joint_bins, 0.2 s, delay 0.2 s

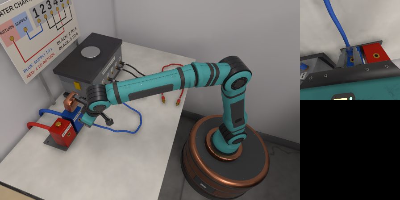R joints -7 20 79 -12 63 35, 924 67 74, 33 -15 -93, 41 91 0, 18. Camera 741 577 821, -12 -64 -76, -99 11 6

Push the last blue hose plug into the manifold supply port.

128 129 127 128 128 128 1
